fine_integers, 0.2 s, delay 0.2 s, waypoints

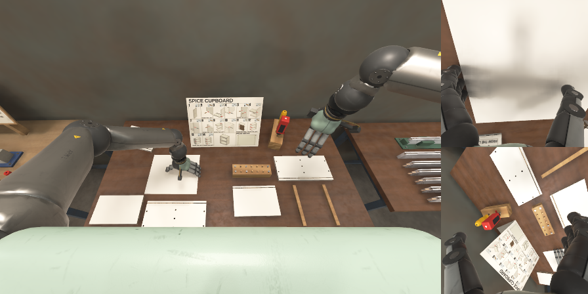R 504 -348 364, 25 -7 -97, -86 43 -26, 126, tips 0 -92 134, 23 90 136, 0 90 136, -23 90 136. L 496 209 13, 0 9 -100, 2 100 9, 126, tips 0 91 135, 23 -91 136, 0 -90 136, -23 -90 136. Base. Head 0 57. Camera 125 -2 855, 54 0 -84, 0 -100 0
50428,-34806,36381,-15593,25094,-2923,12610,0,-9211,13429,2303,9013,13606,0,9038,13593,-2303,9008,13613,49598,20887,1287,295,31371,1427,12610,0,9053,13535,2303,-9100,13621,0,-8996,13608,-2303,-8970,13604,0,0,0,8,10004

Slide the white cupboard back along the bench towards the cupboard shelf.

50459,-34835,36369,-15592,25098,-2922,12610,0,-9354,13289,2303,9066,13601,0,8988,13616,-2303,9058,13546,49676,25647,1129,275,31333,1620,12610,0,9037,13466,2303,-8664,13836,0,-8687,13824,-2303,-8758,13808,-13,-46,-5,9,10006
